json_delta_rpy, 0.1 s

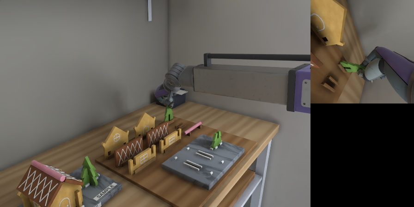R 891 -218 97, 0 -57 -82, 100 0 0, 0, tips 15 40 122, 16 59 122, 6 34 80, -8 29 70, -16 30 60. Base. Camera 297 599 506, 59 -72 -37, -78 -63 -2

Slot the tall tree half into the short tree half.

{"arm": {"position": {"x": -9.0, "y": 2.4, "z": 4.9}, "rotation": {"roll": 0.0, "pitch": -0.1, "yaw": 3.6}, "grip": 0.01, "middle": {"middle_x": 0.9, "middle_y": -0.3, "middle_z": -1.7}, "ring": {"ring_x": 0.0, "ring_y": 0.2, "ring_z": -1.1}, "little": {"little_x": -0.3, "little_y": 0.7, "little_z": -1.5}}}
